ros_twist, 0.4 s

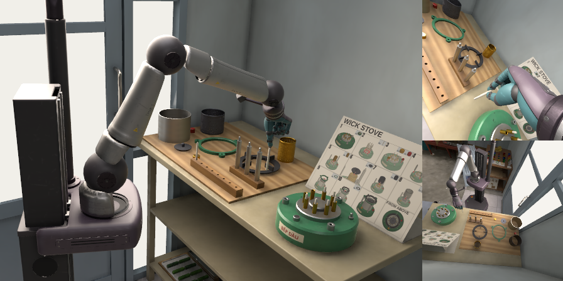R 598 194 225, 3 5 -100, 61 79 6, 0, tips 15 38 125, 19 53 126, 6 45 63, -10 43 56, -22 42 51. Base. Camera 64 -1126 776, 22 90 -37, 97 -22 6

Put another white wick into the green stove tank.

twist: {linear: {x: 0.135, y: -0.193, z: 0.035}, angular: {x: 0.00, y: -0.01, z: -0.23}}
gripper: {position: 0.000}
thumb: {thumb_x: 0.004, thumb_y: 0.001, thumb_z: 0.001}
index: {index_x: -0.001, index_y: 0.000, index_z: 0.001}
middle: {middle_x: 0.000, middle_y: 0.000, middle_z: 0.000}
ring: {ring_x: 0.000, ring_y: 0.000, ring_z: 0.000}
little: {little_x: 0.000, little_y: 0.000, little_z: 0.000}
cmd_vel: {linear: {x: 0.000, y: 0.000}, angular: {z: 0.000}}
